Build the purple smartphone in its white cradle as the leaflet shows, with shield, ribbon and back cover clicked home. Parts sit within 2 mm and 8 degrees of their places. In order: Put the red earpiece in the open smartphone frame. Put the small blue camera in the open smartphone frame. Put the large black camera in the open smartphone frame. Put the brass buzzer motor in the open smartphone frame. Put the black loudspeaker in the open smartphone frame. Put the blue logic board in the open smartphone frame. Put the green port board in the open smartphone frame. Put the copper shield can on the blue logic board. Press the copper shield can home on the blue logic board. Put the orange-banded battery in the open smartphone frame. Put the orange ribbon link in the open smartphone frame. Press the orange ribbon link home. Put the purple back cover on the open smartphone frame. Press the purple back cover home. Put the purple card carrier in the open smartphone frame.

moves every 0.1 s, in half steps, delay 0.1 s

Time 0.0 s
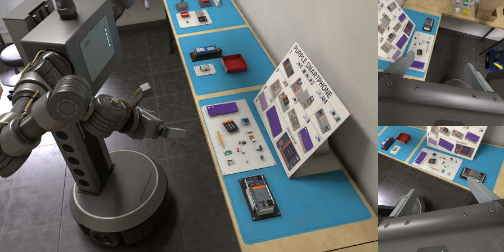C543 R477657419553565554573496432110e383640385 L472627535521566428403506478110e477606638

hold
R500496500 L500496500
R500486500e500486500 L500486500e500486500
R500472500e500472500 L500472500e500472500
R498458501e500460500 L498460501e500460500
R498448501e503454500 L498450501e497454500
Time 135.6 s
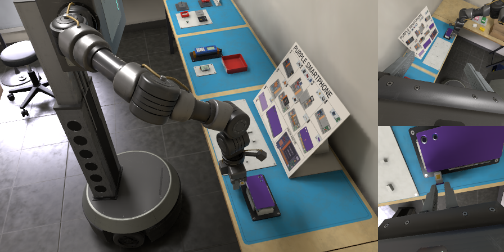C543 R524734422505600501521500402017e473627409 L490590557537566435411506455110e471569658

R504500500
R504500500
hold
hold
hold
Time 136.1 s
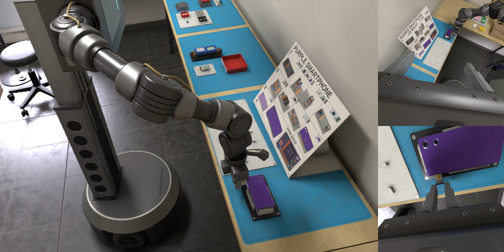C543 R525734422505600501521500402017e474627410 L490590557537566435411506455110e471569658

R504500500
R510500503
R512500504
R515500505
R516500502
R514498503
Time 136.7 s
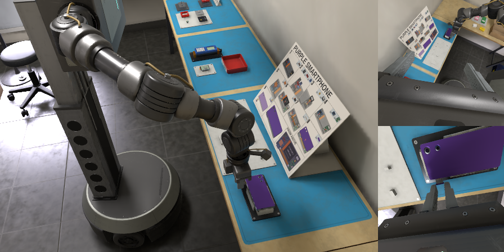C543 R528734423505600501521500402017e476628412 L490590557537566435411506455110e471569658

R510498503
R507500502
R504500500
R504500500
hold
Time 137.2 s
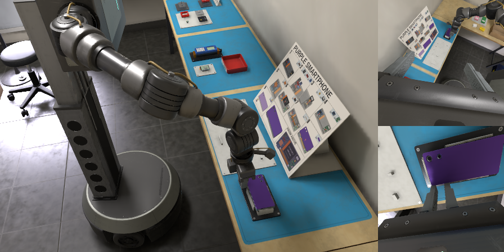C543 R530734423505600501521500402017e477628414 L490590557537566435411506455110e471569658

hold
hold
R502500499501500497504
hold
hold
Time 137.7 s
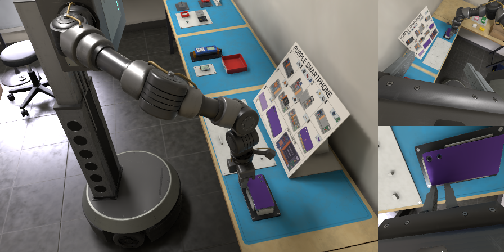C543 R530734423505600501521500402017e477628413 L490590557537566435411506455110e471569658

hold
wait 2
R494494500
R488486498
R483468496
R483450496500500500524
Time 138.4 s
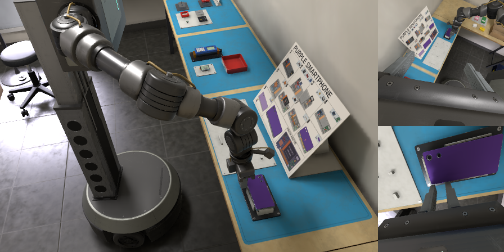C543 R529732423506600501521500402021e475626411 L491590557537566435411506455110e471569658

R486436497502500488500
R490432497506500476500
R492442497507500469500
R493452494508502465500
R494460496508502465500
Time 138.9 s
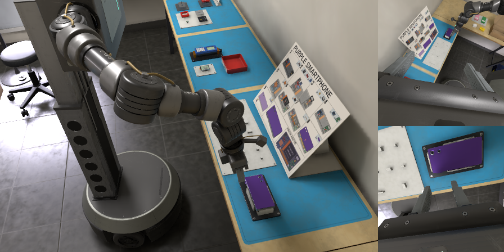C543 R526717422522597504520500402045e459619398 L490590557537566435411506455110e471569658

R494462496508502465500
R495464498508500465500
R494464496508502465500
R494468496507502469500
R494476496507500474500
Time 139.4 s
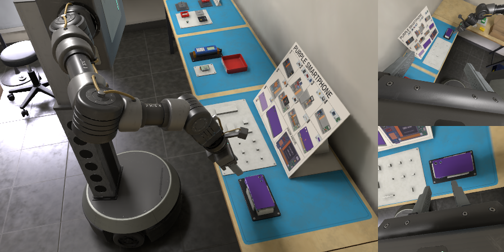C543 R524708421551586509518500402045e438621388 L490590557537566435411506455110e471569658

R497484497505500481500
R499488498504500488500
hold
R498500501499500498500
hold
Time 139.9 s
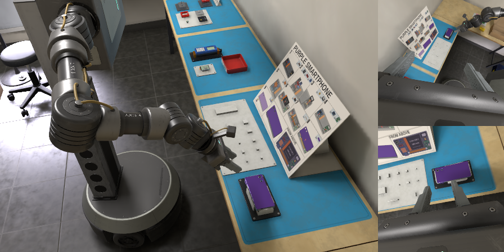C543 R524704421561579512518500402045e432622386 L490590557537566435411506455110e471569658

R500500500
hold
hold
hold
hold
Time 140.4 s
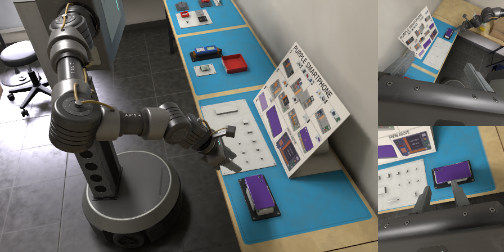C543 R524704421561579511518500402045e432622386 L490590557537566435411506455110e471569658

hold
hold
hold
hold
hold
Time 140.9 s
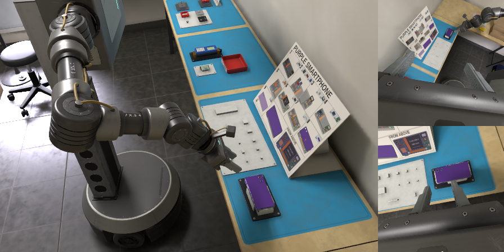C543 R524704421561579511518500402045e432622386 L490590557537566435411506455110e471569658

done
